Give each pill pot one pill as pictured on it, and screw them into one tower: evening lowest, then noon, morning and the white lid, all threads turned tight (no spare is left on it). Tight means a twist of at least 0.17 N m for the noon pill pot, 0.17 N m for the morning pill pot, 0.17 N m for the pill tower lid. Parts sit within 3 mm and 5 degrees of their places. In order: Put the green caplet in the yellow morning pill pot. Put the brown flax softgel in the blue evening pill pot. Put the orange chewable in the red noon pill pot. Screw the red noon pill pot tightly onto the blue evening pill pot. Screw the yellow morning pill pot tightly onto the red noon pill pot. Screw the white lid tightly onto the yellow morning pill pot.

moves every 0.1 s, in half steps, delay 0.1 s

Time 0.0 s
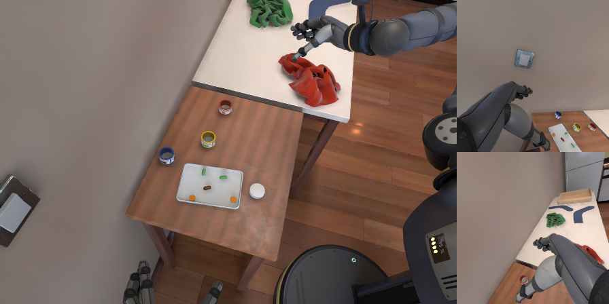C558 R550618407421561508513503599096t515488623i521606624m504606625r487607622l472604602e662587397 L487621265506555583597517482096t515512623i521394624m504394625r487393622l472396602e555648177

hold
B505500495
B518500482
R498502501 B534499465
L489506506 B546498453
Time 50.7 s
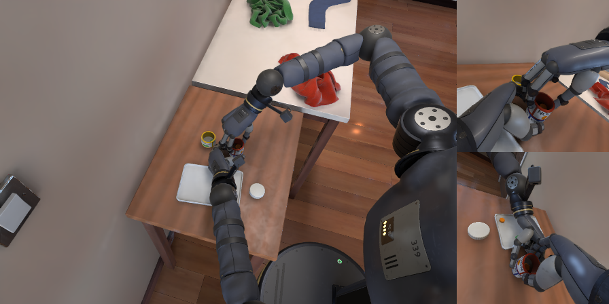C558 R516690375501600500411501455039t516519624i524573625m506573625r490541557l478541552e608625419 L515701375557552564575500433039t516483624i524429626m507429625r490457555l478458551e520663250

R500500500501572501500
R499500501501580501500t502532491r499501499
R497500500500588500500e463528496
R497500500499590501500
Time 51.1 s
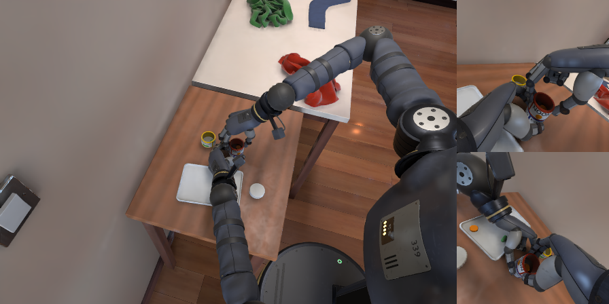C558 R516690375501600500400501509039t515519624i524573625m505573625r490542556l478542552e605628418 L515701375557552564575500433039t516483624i524429626m507429625r490457555l478458551e520663250

R499500501501586501500
R499500501501576501500
R499500501500566500500t506533490r500501499l500500499
R500500503501552499500 Lm498520493
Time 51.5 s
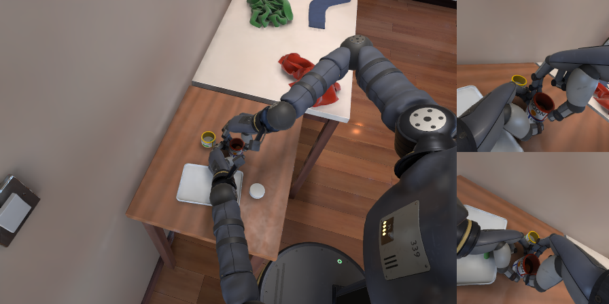C558 R516690375499600500422500563039t511519624i525572625m506573625r490542556l478542551e593635416 L515700375557552564574500433039t515483624i524429626m507428626r490457555l478458551e520663250

R500500503501538499500e461508489
R499500501500524500500t510533490i497485496m500484494
hold
R501500501t513533490
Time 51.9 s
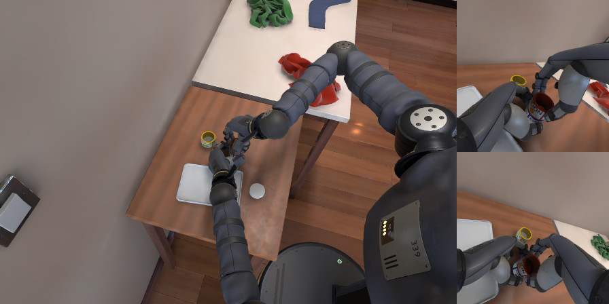C558 R516690375500600500438500579038t509519624i525571625m507573626r490543556l478542551e587636414 L516700375558552563574500433039t513482624i524428626m505427626r490457555l478458551e521663250

Lt506465489i498522493m500521492
Rt514532491
Rt507516498i498493499m499492498
R500498503501500499500t499500500i500501500m500501500
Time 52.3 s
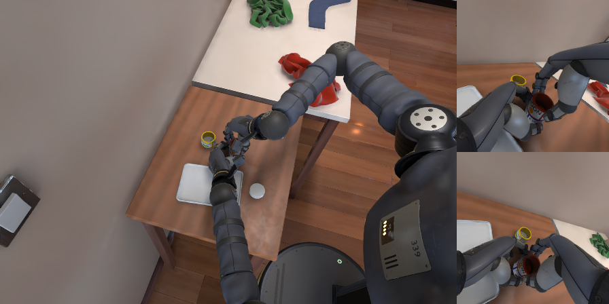C558 R516690375500600500439500579039t510519624i525571625m507573625r490543556l478542551e587636414 L516700375558552563574500433039t513482624i525428626m506427626r490457555l478458551e521663250

Rt499499500i500502500m500502500
R501498501500500500500t500498500i500503500m500503500
R500494500t500497499i500503500m500504500
R500488500500502500500t502493499i500508500m500508500r500499502l501499502
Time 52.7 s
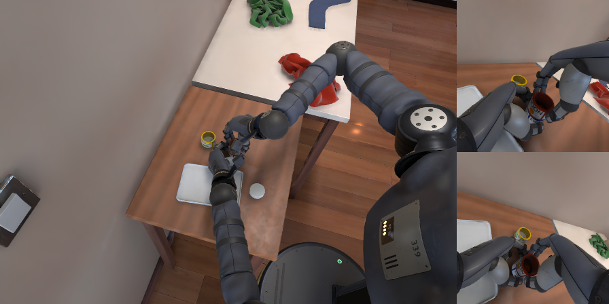C558 R516690376500600500439500579044t509516624i525574626m507575625r490543556l478542551e587636414 L515701375557552564574500433039t516483624i524429626m506429626r490457555l478458551e521663250

R492476500500494500500t504490500i499512500m500511500r500499503l500499503
R479464502500478500500t504493501i499509500m499507500r500498507l501498506
R464466510500460500500t503497501l500500504
R451482517499446499500t502500500r500500503l500500502
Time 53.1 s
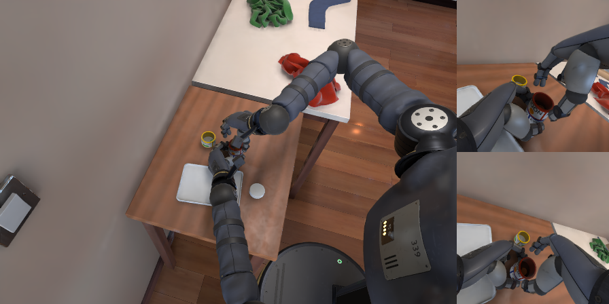C558 R513684376500600500431500572065t513506624i524586626m507586625r490541561l478540555e589633415 L515700375557552564575500433039t516483624i524429626m506429626r490457555l478458551e520663250

R446494521499438499500r500500502l500500502e524480509
R448502520500434500500t501501500r500500502e524482509
R457506520500434503500r500500502
R463508520499436501500r500500502l501500501
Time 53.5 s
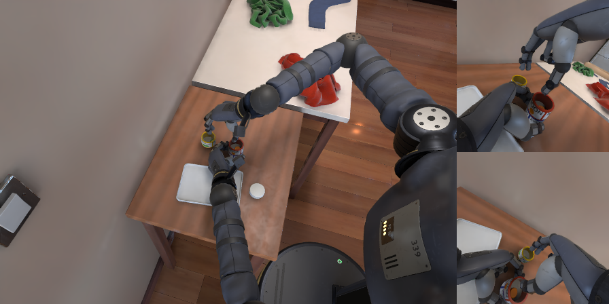C558 R502683380501600500406501534064t514507624i524586626m506586625r490540564l478540558e593629417 L515701375557552564575500434039t516483624i524429625m506429626r490457555l478458551e520663250

R468508520499436501500l501500501
R474510517499436501500
R481512515500436503500l500499501
R484514515500436503500
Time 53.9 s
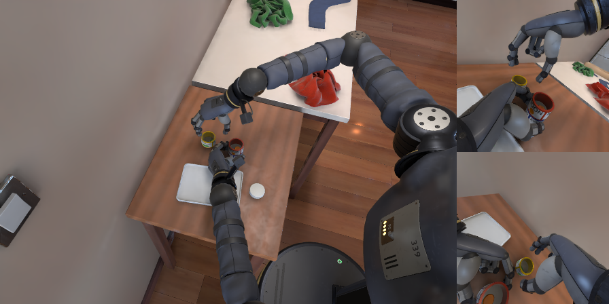C558 R497685384501600500400501494064t515507625i524586626m506586625r490540566l479540559e594629417 L515701375557552564575500434039t516483624i524429625m506429626r490457555l478458551e520663250

R488516513500436500500
R490520510500436500500
R496522504500448500500
R499522501500470500500
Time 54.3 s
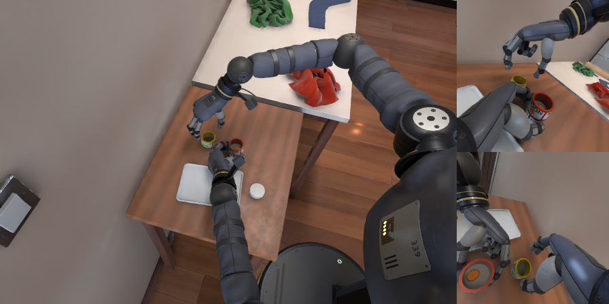C558 R494689387500600500416500445064t515507625i524586626m506586625r490540566l478539560e589632415 L515701375557552564575500434039t516483624i524429625m506429626r490457555l478458551e520663250

R500516500500488500500
hold
hold
hold
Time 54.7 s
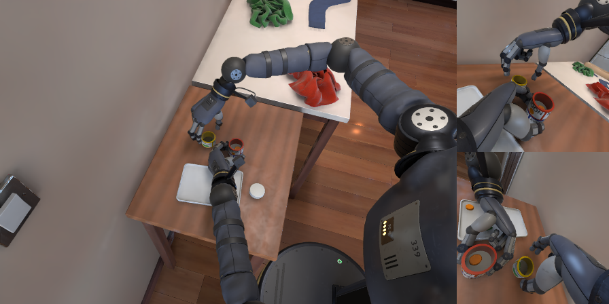C558 R493692387500600500421500438064t515507625i524586626m506586625r490540566l478539560e588633415 L515701375557552564575500434039t516483624i524429625m506429626r490457555l478458551e520663250

hold
R501506499t500504500i500496500m500495500
R501514499
R503522500t500504500i500495500m500495500
R501526501t500504500i500495500m500495500
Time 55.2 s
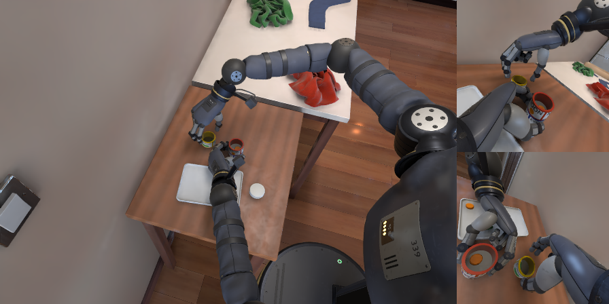C558 R494694387500600500421500438056t515511625i524582626m506581626r490540566l478539560e588634415 L515701375557552564575500434039t516483624i524429625m506429626r490457555l478458551e520663250

R500524500t500504500i500495500m500495500
R499516499t500504500i500495500m500495500e496500499
R501508499t500504500i500494500m500495500e497496500 Lt502463489
Rt500504500i500494500m500495500
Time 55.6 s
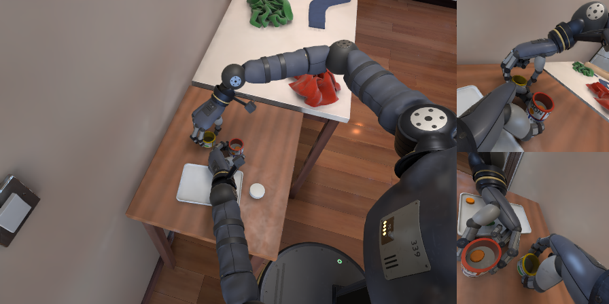C558 R494698387501600500421500438045t515516625i524575626m506575626r490540566l478539560e588635414 L515701375557552564575500433039t516483624i524429625m506429626r490457555l478458551e520663250

R500500500t500504500i500494500m500498500
Ri499498499m500498499
Rt501511498i499496499m500496498r500500498l501501498
Rt502517497i499493499m500493498r500500497
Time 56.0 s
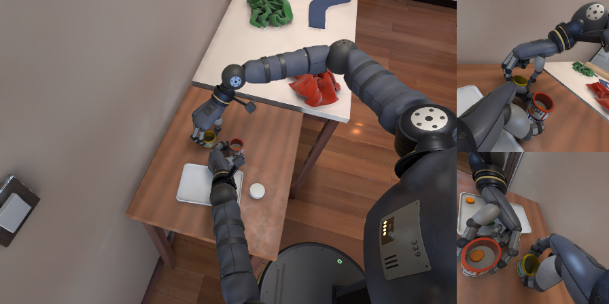C558 R494698387500600500421500438042t515516625i524573625m506573625r490540565l479539559e588635414 L515701375557552564575500434039t516483624i524430625m506429626r490457555l478458551e520663250

Rt502518497i499492499m500492498r500500497l501501497
Rt501518497i499490498m500490498r500500497
Rr500500497l500500498
R501492499500498500500i499490498r500500497l500500498
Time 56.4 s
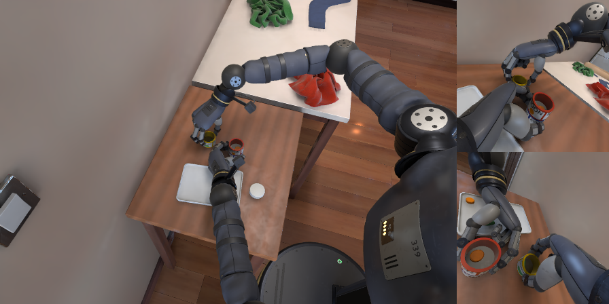C558 R494698387500600500421500438040t515518624i524572626m506573625r490540561l479540556e588635414 L515701375557552564575500433039t516483624i524430625m506429626r490457555l478458551e520663250

R500482500500494500500r500500497l500500498
R502466510501476501500
R506456517500454500500r500501497l500501498
R512452517500442500500
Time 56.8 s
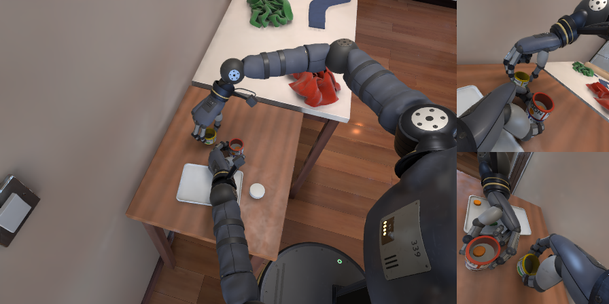C558 R494692388500600500434500425040t515517625i524572626m506573626r490541558l478540553e586634414 L515701375557552564575500433039t516483624i524430625m506429626r490457555l478458551e520663250

R519454509500438500500
R527458500500436500500r500501499l500501498
R532460492500436500500
R535466483499436499500e471486493
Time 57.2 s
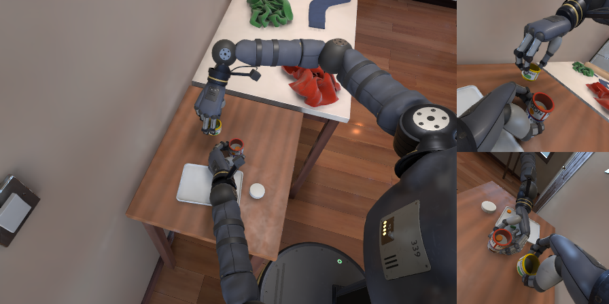C558 R500682389499600500474500403040t515517625i524572626m506573626r490542556l478542551e581633413 L515701375557552564575500433039t516484624i524430625m506429625r490457555l478458551e520663250

R536470479500438497500r499501499
R537474472501438499500
R538478467501436499500
R540486466500436500500
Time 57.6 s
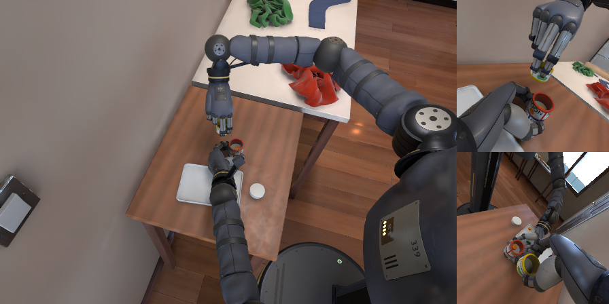C558 R508677383500600500521500402040t515517625i524572626m506573626r489543556l478542551e576631411 L515701375557552564575500433039t516483624i524430625m506429625r490457555l478458551e520663250

R540492463500438500500
R537502466501440499500e483498492
R531510469500442497500e480502489
R519516479499460499500e486504492
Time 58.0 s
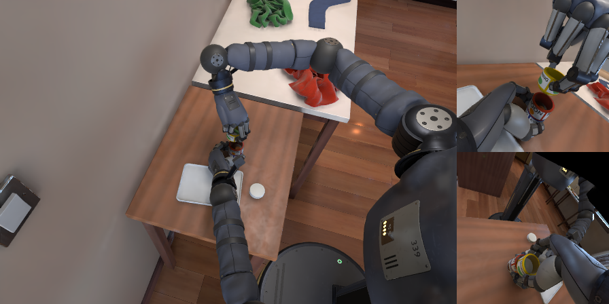C558 R516677376500600500562500421040t515517625i524572626m506573626r489543556l478542551e573631409 L515700375557552564575500433039t516483624i524430625m506429625r490457555l478458551e520663250

R508518491499480499500
R501512499500492500500
hold
hold
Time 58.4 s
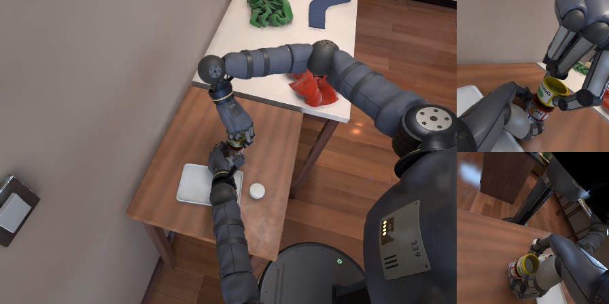C558 R517679375500600500569500428040t515517625i524572626m506573626r489543556l478542551e572632409 L515701375557552564575500434039t516484624i524430625m506429625r490457555l478458551e520663250

hold
hold
R499504499
R498508496
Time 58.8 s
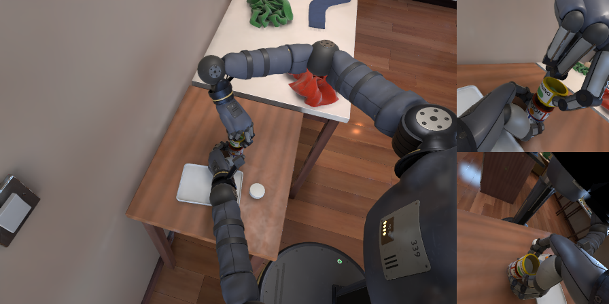C558 R517679375500600500569500428040t515517625i524572626m506573626r489543556l478542551e572632409 L515701375557552564575500434039t516484624i524430625m506429625r490457555l478458551e520663250

R500512497 Lt501463489
R500510500
R499508501
R500506500500502500500
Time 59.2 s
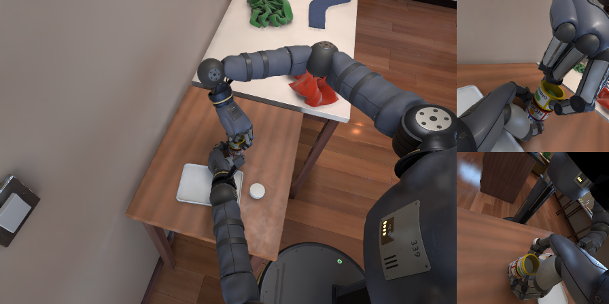C558 R516682375500600500569500428040t515517625i524572626m506573626r489543556l478542551e571633408 L515701375557552564575500434039t515484624i524430625m506429625r490457555l478458551e520663250

R500502500500510500500
R500502500500520500500
R499502501500540500500
R499502501500560500500t503519496r500501500
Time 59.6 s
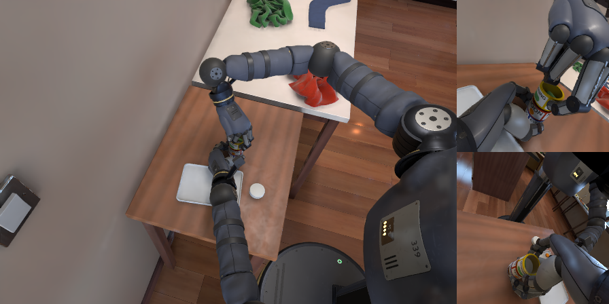C558 R516682374500600500557500418040t514518624i525572626m506573626r489543556l478542551e574633410 L515700375557552564575500433039t515484624i524430625m506429625r490457555l478458551e520663250

R499502501500584500500
R500502500500600500500e585486532
R499502501500608500500
R499502501500608500500
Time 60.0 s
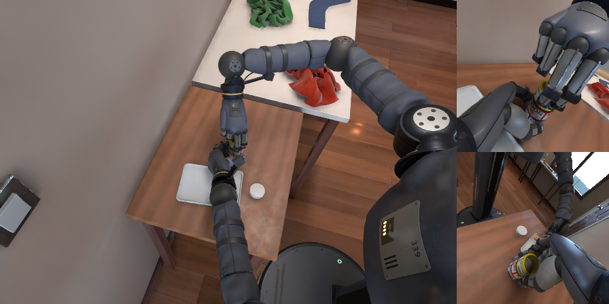C558 R516682375500600500502500400040t515518624i525572626m506573626r490543556l478542551e585632414 L515700375557552564575500433039t515484624i524430625m506429625r490457555l478458551e520663250

R499502501501606501500
R499502501501602501500
R499502501499592501500 Lt503463489m500519492
R499502501499584501500
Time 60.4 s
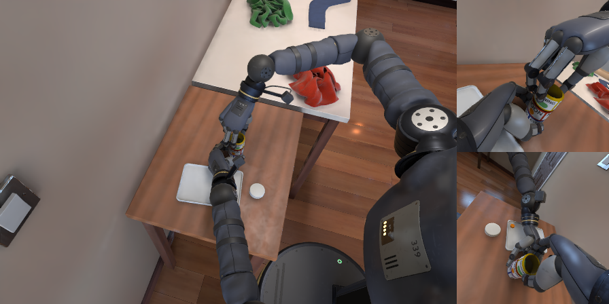C558 R516682375501600500427501431040t515518624i525572626m506573626r490543556l478542551e606627418 L515701375557552564575500433039t515483624i524430625m506429625r490457555l478458551e520663250

R501502501500580500500
R501504501500578500500
R500504500500578500500
R499502501500580500500
